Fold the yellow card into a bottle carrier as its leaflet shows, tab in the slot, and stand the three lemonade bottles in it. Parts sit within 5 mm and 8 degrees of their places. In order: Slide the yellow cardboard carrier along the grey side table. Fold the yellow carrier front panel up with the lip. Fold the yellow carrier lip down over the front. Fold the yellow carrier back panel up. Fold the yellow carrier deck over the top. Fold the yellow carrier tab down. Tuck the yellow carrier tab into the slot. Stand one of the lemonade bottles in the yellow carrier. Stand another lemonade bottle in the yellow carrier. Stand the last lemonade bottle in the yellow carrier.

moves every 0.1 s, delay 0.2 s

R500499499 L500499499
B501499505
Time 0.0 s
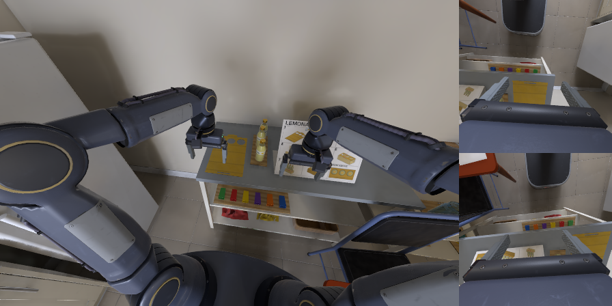C546 R563613329500600500402500518110e582538255 L482607345500600500402500518110e438536281

B502498518
B504496535
L499500499 B506495549
B507494560
B507493565
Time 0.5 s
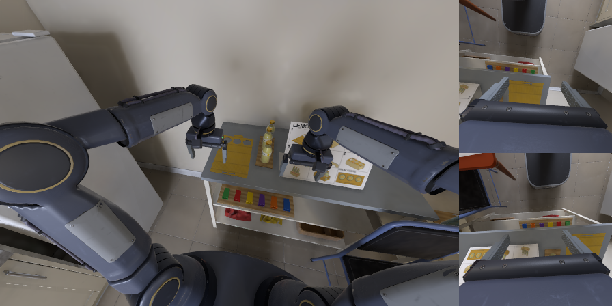C546 R563613329500600500402500518110e583538254 L482607345500600500402500518110e439536282

B507493564
B507494558
B506495546
B504496532
B502498515
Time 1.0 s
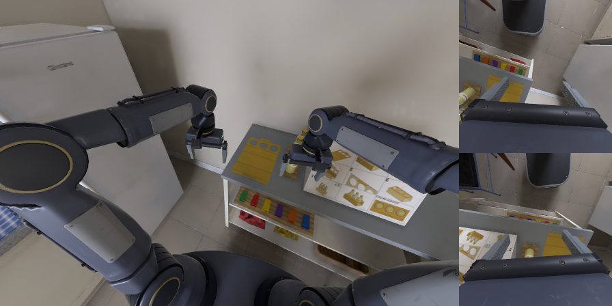C546 R563613329500600500402500518110e582538253 L482607345500600500402500518110e439536282

hold
hold
hold
hold
R499505514501486497460 L501510500498501494460
R498510528503472495460 L503521500496502487460
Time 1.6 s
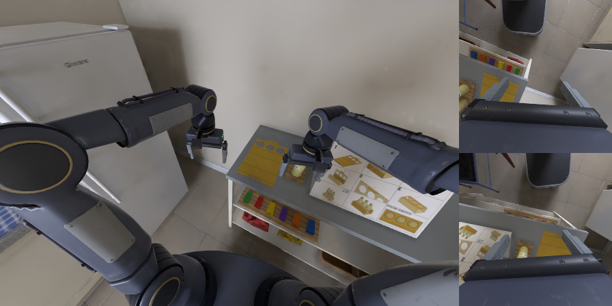C546 R563613329500600500402500518110e582538255 L482607345500600500402500518110e438536281

R497512535503467494460 L502527501495502484460
R497511534503467494500 L502525500495501484500
R497511534504467493460 L503524499496501485460
R497511534504467493460 L504524499496502485460
R497511534504468494460 L503523500496502485463
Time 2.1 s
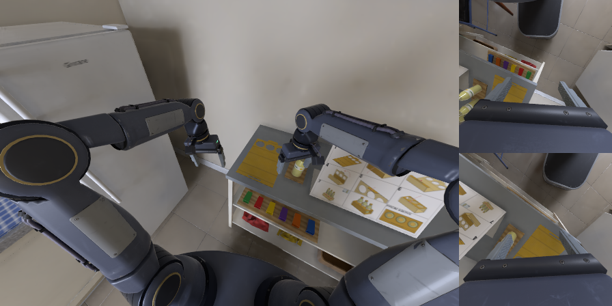C546 R562618343507600505404508473092e581541267 L483618345521598492404522520091e437537283

R497512534504468494460 L502523500496502485500
R497511534503468494460 L503523500496502485500
R497511534503467494461 L503523500495502484500
R497513531503467492500 L503523500495501484500
R498514526502468490500 L502522500496501485500
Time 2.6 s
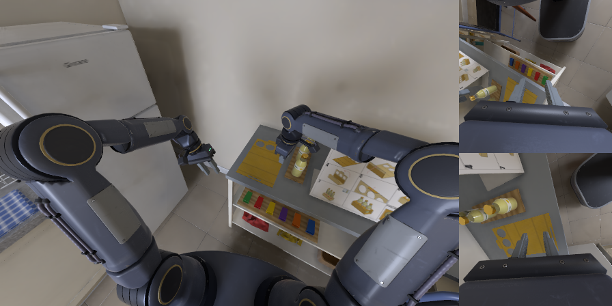C546 R560624362512598517438521424024e581547281 L485631346547587484415549520040e435541291

R498515525502468489500 L502523500496502485500
R498515526502468489500 L502522501496502485500
R498515526502468489500 L502522501496501485500
R497514526502468489500 L502522501495501484500
R497514525502468489500 L503522501495502485500
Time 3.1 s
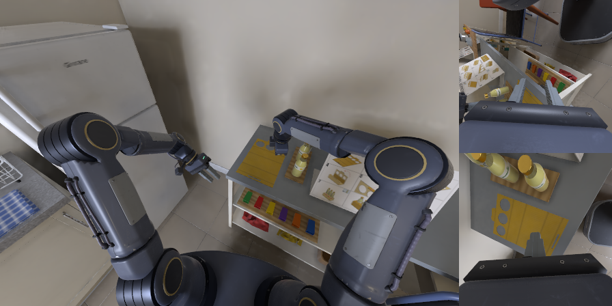C546 R559633378515595528498529404000e580554292 L486644346569568475434573517040e430550305

R497515525502468489500 L503521502496502485500
R498515526502468489500 L504521503496502485500
R497515525502468489500 L504521503495502485500
R497515524501469489500 L504521503495502485500
R497517523501468489500 L505521504495501485500
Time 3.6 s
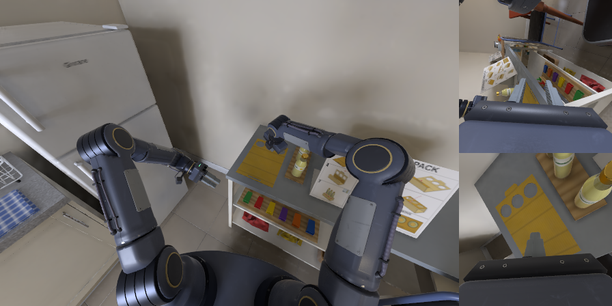C546 R557641393514591540559525423000e580563301 L488656348584543467459590512040e424569321

R496519521502467489500e508526515 L505520505496501485500
R497522517502468489500 L505520505496502485500
R498526510502468489500 L505521506495502484500
R499526504502470490500 L504519506495501486500
R499516500501481494500 L503511503498500492500
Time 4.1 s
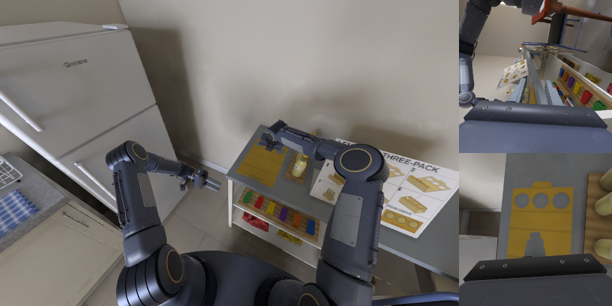C546 R555652405506588548595509471000e583575309 L490667351591514461486599504040e420594332

R500504498 L502503500500500497500
hold
hold
hold
hold
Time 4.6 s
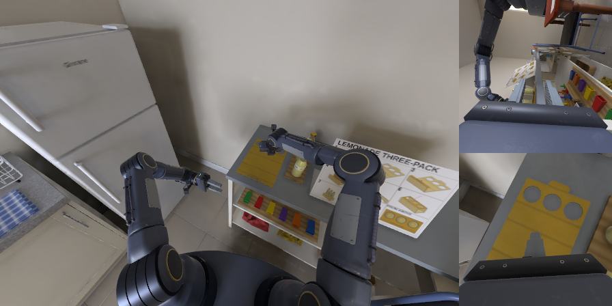C546 R555659406500587550600500500000e586580310 L491673353592500460500600500040e420608335

L500499498
R500499498 L500498498
hold
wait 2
R501512500497500500500 L501501499
R502524502494500500500 L501502499
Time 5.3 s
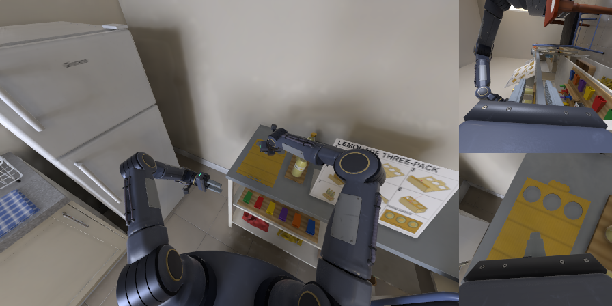C546 R555659406500587550600500500000e586580310 L491673352592500460500600500040e420608335

R502531503492501500500 L501503500
R502528502492501500500 L501503500
R501522500 L501502499
R501515499 L501502499
R501508499 L502502499
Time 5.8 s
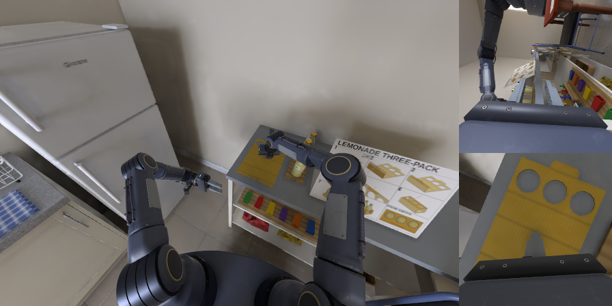C546 R556672407500592539600500499000e584590315 L491674353592500460500600500040e420609335

R500504499 L502502500500499500500
hold
hold
L500500499
hold
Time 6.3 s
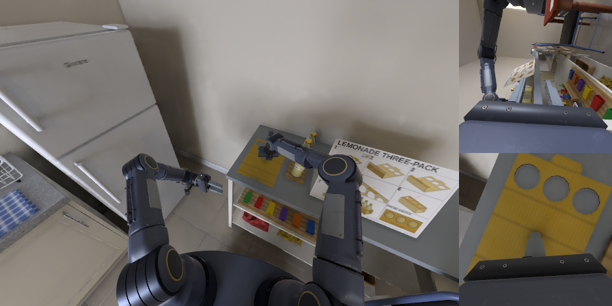C546 R556675408500592540600500499000e583592317 L492676353592500461500600500040e421611336

R499504497
R495504488499500500500
R489504477498500500500
R483504466497499500500
R480504460496500500500e502484493
R478504457496500500500
R477504455496500501500
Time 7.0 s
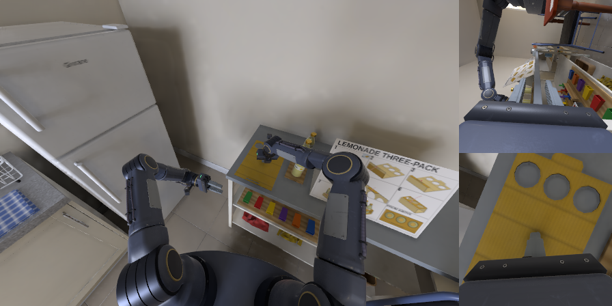C546 R552674400501592539600500499000e584586314 L492676353592500461500600500040e421611335

R477504455495500501500
R479504458
R482504464496500500500
R486504471
R492504482
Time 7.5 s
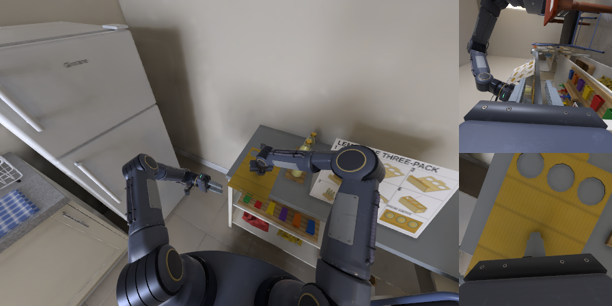C546 R540675379500594534600500499000e582575309 L492676353592500461500600500040e421611335

hold
hold
hold
R500497497 L508499501
R500491497 L515499504
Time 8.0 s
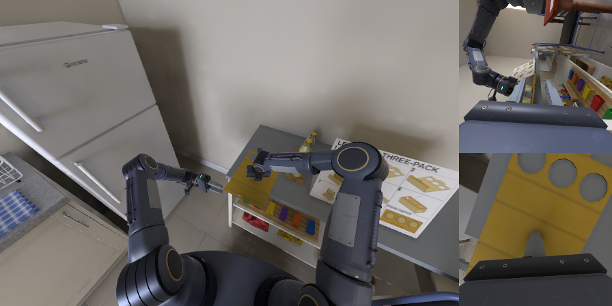C546 R536675372501595532600500499000e580572308 L492676353592500461500600500040e421611335

R500485499 L518499504
R500484499 L518499504
R500484499 L518499504
R501485499 L516500504
R501490499 L510500502
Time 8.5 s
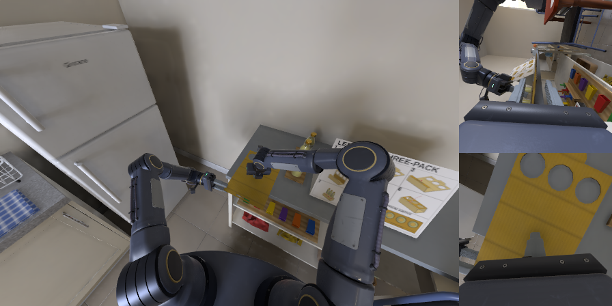C546 R536669371500595531600500499000e581570306 L500676355592500461500600500040e424612337

hold
hold
L500499499500500500460
hold
hold
hold
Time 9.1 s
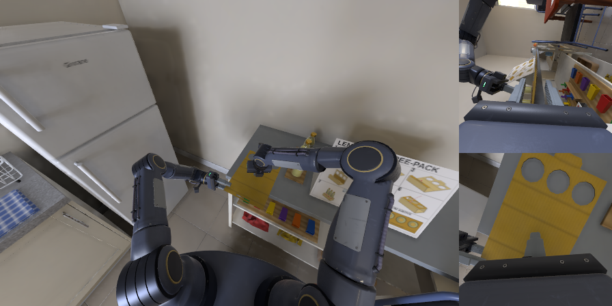C546 R536666371500595531600500499000e582568304 L503676356592500461500600500040e427613338

hold
hold
hold
hold
hold
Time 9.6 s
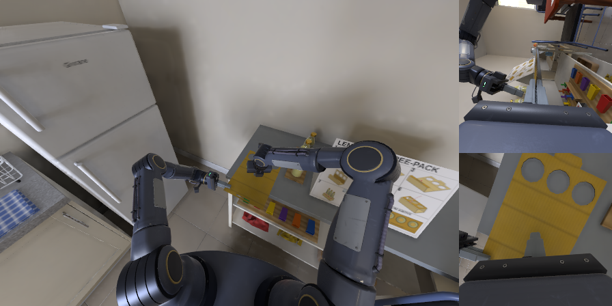C546 R536666371500595531600500499000e582568304 L503676356592500461500600500001e427613338

hold
R500493499500502500524 L501499494500495500500
R501487499500505500500 L502499489500489500500e486490494
R501485498500506500500 L503499487500484500500e481488491
R501486499501507500500 L505500486500482500500
R500485499501507500500 L508500484500480500500
R501485499500506500500 L510499484500478500500
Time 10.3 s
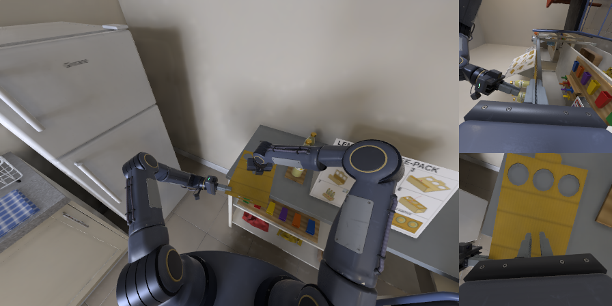C546 R536661371502595531600500492023e581566303 L504676352597500478500600500001e421609336

R501486499500506500500 L513499485500477500500
R501486498501507499500 L516500485500475500500
R501486497501507500500 L519500487500474500500e473538481
R502486495500506500500 L522499489500474500500
R503486495500506500500 L526498492499474500500
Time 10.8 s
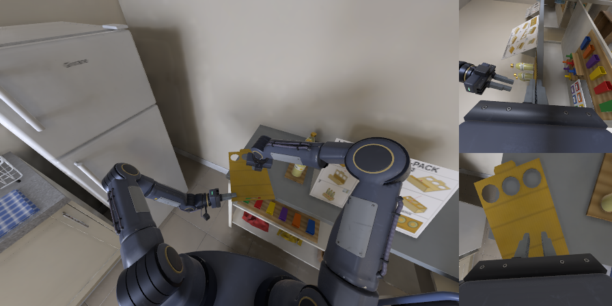C546 R536654371507595532598500480024e579562301 L511676345598499521501600500001e406614327

R502488493501506500500 L527496496496474498500e511565492
R502488491501507500500 L529494500491473495500e529563501
R503489490500507500500 L529492504485474492500e546553510
R504491489500506500500 L528490507480476486500e559534521
R504493487500506499500 L525489510478477482500e566517526
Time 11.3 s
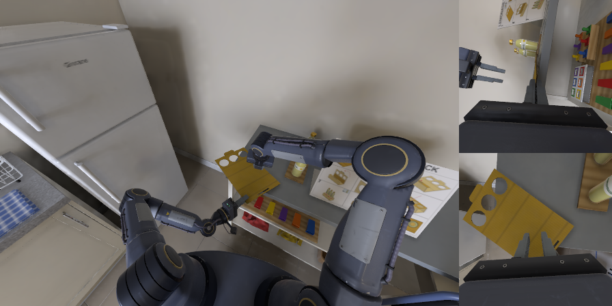C546 R537647368511594532595500468024e578557297 L526673343576500565508599491001e406646321

R503493487501506499500 L521487513479479478500e562506523
R503492487501506500500 L517487515480481475500e553504516
R503493487500507500500 L513488515481483474500e540504509
R503494488500506500500 L508489514483486474500e525508501
R501496492500504500500 L497489512482492469500e500505497
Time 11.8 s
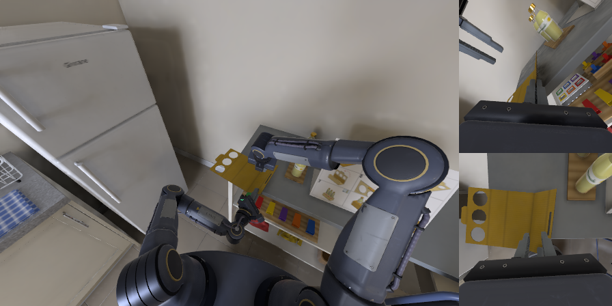C546 R539643361515594531590500457024e578553292 L537667349548507587551579466001e437655332

R500498496 L487489510480497463500e478500496
L482491509479499461500e467500492
L481494509479500460500e464499489
L482498508479500461500e464494490
L482501508480500463500e465498486
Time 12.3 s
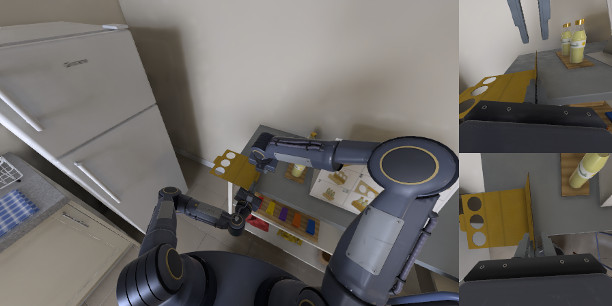C546 R540642359516594530588500453024e578551289 L533662356545511589587517454001e435657330

L483505508481500464500e468501484
L484507508481500464500e472499485
L486509507481500466500e476500485
L488511505482500468500e480505483
L490512504483500469500e485506484
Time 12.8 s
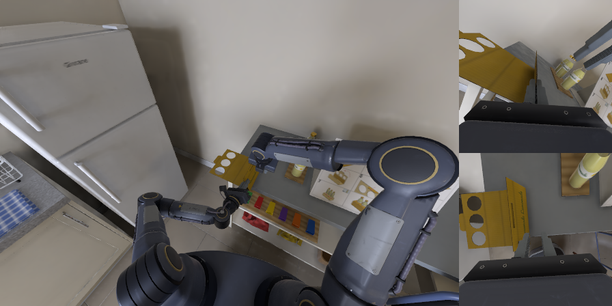C546 R540642359516594530588500453024e578551290 L524664361553509584572443461001e417656323

L492513504484499470500e489507486
L494513503485499472500e493503492
L496512501487500476500e495504493
L498507500492500485500e497504495
Le499503498
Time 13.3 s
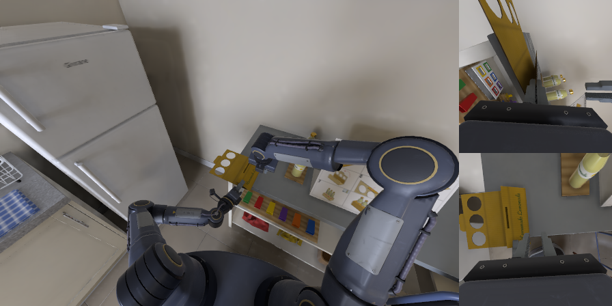C546 R540642359516594530588500453024e578551290 L519671363557504582529406484001e409659315

L500500499
hold
hold
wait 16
L502493498507500513500
L506486496514500528500
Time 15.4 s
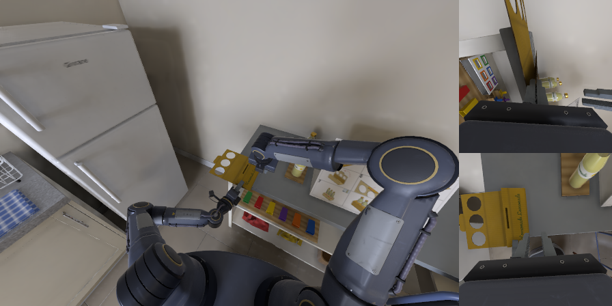C546 R540642359516594530588500453024e578551290 L519672363557502582521403489001e408660314

L511481494520500539500e522456541
L515481492524500545500e534453543
L518483490526500548500e546453541
L520487488525500548500e553458535
L519492489523500542500e554465526
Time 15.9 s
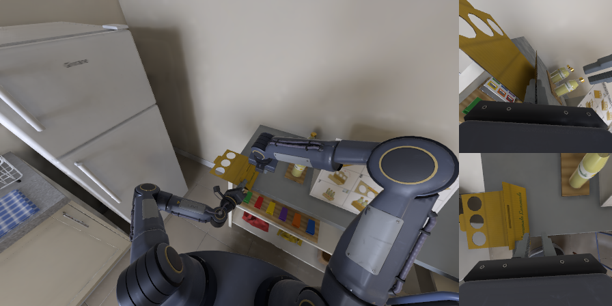C546 R540642359516594530588500453024e578551290 L523666361554509584565433465001e417643329

L516496491518500533519e545474517
L509497494510500519500e526486508
L503498497
hold
hold
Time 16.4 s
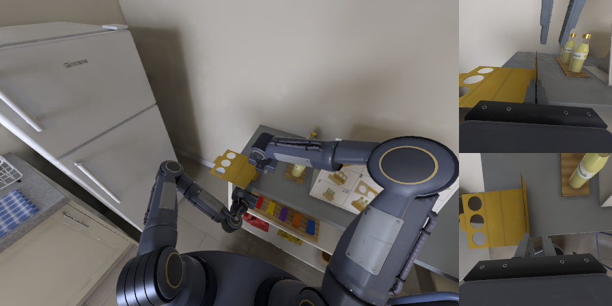C546 R540642359516594530588500453024e577551289 L531662356547512588588503453001e441626342

hold
hold
hold
R500509499 L500507501503500498500
R500519499 L500515501505500495500
R500523499 L499518501506500494500
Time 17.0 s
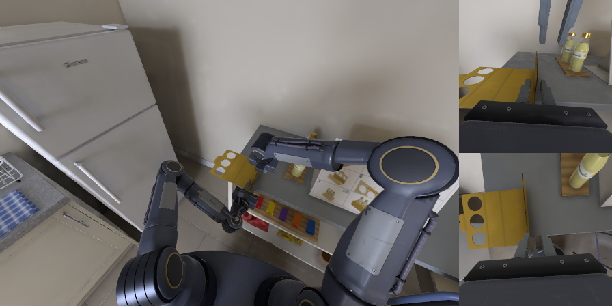C546 R540642359516594530588500453024e577551289 L531662356547511588588503453020e441626342

R500520499 L499516501505500495500
R500512499 L500510500503500497500
R500503499 L500503499
hold
L500499499500500500480
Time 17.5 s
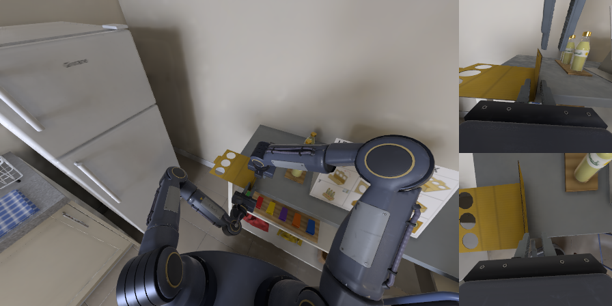C546 R540652359516594530588500453024e576554294 L531670357547500588588500453020e443635340

hold
hold
hold
hold
hold
hold
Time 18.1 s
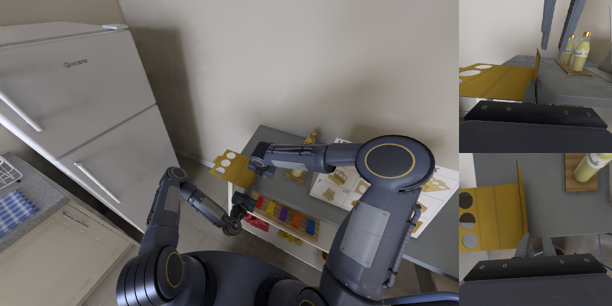C546 R540652359516594530588500453024e576554294 L531669357547500588588500453001e443635340

hold
R500504499
R500508499e502506506
R498508500
R496505502
R494502503
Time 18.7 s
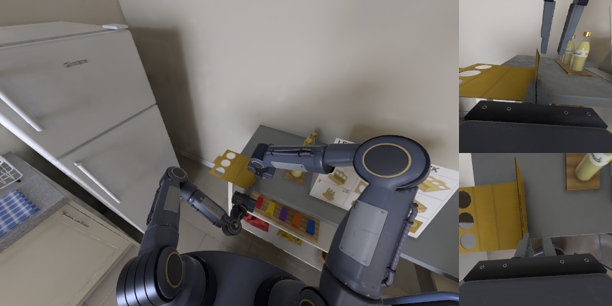C546 R540654359516594530588500453024e577555295 L531669357547500588588500453001e443635340

R492501503
R490501504
R489503504
R489505505
R489508504
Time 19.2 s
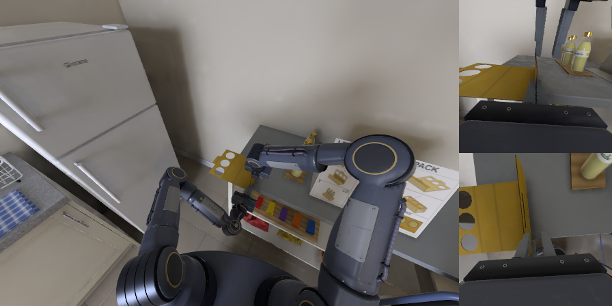C546 R537655361517594530588499452023e574557298 L531670358546500589589499454001e442635340

R490510504
R492511503 L502499497
R494510502501499501500
R497510500
R500511498
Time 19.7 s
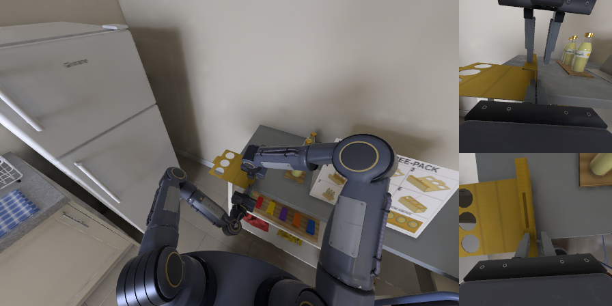C546 R533659363517594530588499452023e571560301 L530670358546500589589499454001e442636340

R502511497
R504511497
R504510497499500500476
R504507497
hold
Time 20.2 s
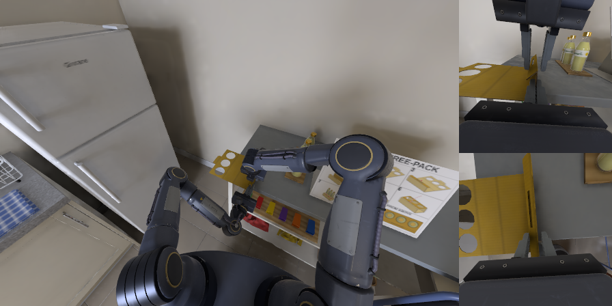C546 R533663362516594531588500453024e571561303 L531669357547500588588499453001e443635340

hold
hold
hold
R501500498500500499500
hold
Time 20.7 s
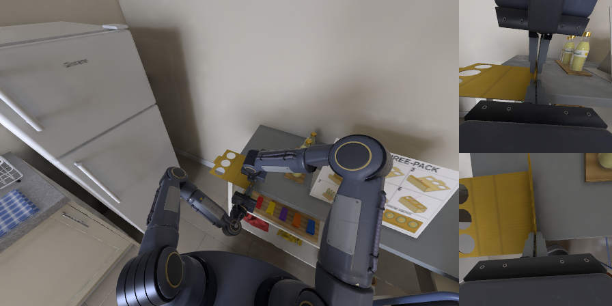C546 R533665362515594530588501453003e571562303 L531669357547500588588499453001e443635340

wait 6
R501500499500500499540
R501500499500500499540
R501500499500500499540
R501500499500500499540
R500500499500500499534
hold
hold
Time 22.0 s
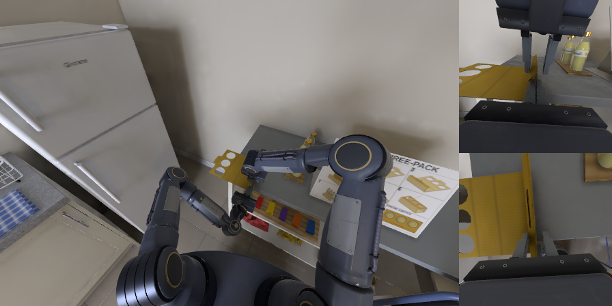C546 R534665362516594530588501452036e571562303 L531669357547500588588500453001e443635340

hold
hold
hold
hold
hold
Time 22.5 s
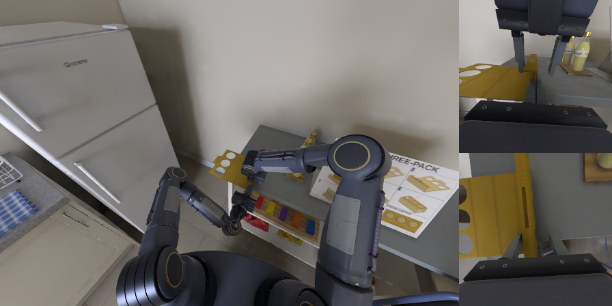C546 R534665362516594530588500452056e571562303 L531669357547500588588500453001e443635340

L500499499500500500529
hold
hold
hold
hold
hold
